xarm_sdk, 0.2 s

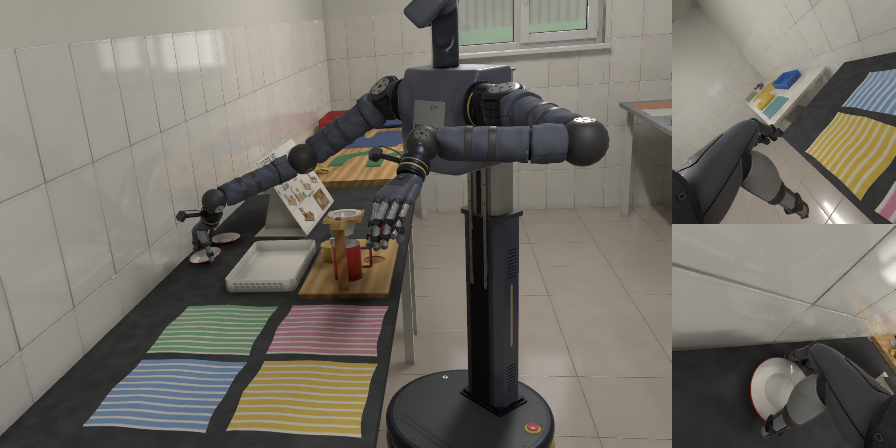R 602 -543 24, 0 0 -100, 3 -100 0, 96, tips 15 -9 124, 21 105 124, 4 101 125, -12 97 121, -28 98 105. L 552 358 283, 24 10 -97, -88 -39 -26, 96, tips 15 12 123, 21 -104 125, 4 -106 126, -13 -106 122, -28 -104 102. Base. Camera 1259 1306 706, -51 -81 -31, -83 55 -8
right.set_servo_cartesian([602.0, -543.0, 23.9, 179.8, 0.2, 1.9])
right.set_gripper_position(850)
right.move_thumb(15.4, -8.8, 124.0)
right.move_index(20.8, 104.9, 124.4)
right.move_middle(4.4, 100.8, 125.3)
right.move_ring(-12.4, 97.5, 121.4)
right.move_little(-28.2, 98.2, 105.5)
left.set_servo_cartesian([551.6, 357.5, 283.1, -165.1, -0.3, -66.1])
left.set_gripper_position(850)
left.move_thumb(14.7, 12.1, 123.0)
left.move_index(20.7, -104.1, 124.7)
left.move_middle(3.9, -106.3, 125.5)
left.move_ring(-12.7, -106.4, 121.9)
left.move_little(-28.0, -104.1, 102.4)
base.move(0.0, 0.0, 0.0)

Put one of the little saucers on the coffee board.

right.set_servo_cartesian([602.2, -543.8, 34.6, 179.8, 0.2, 1.9])
right.set_gripper_position(727)
right.move_thumb(14.4, 8.2, 127.0)
right.move_index(20.1, 94.6, 127.3)
right.move_middle(4.4, 95.4, 125.3)
right.move_ring(-12.4, 97.2, 121.6)
left.set_servo_cartesian([551.2, 357.7, 283.3, -165.1, -0.3, -66.1])
left.set_gripper_position(846)
left.move_thumb(14.6, 12.3, 123.3)
left.move_index(20.7, -105.7, 124.5)
left.move_middle(3.9, -106.5, 125.5)
left.move_ring(-12.6, -105.8, 122.0)
left.move_little(-28.4, -104.7, 101.6)
base.move(-0.2, 0.0, 0.0)
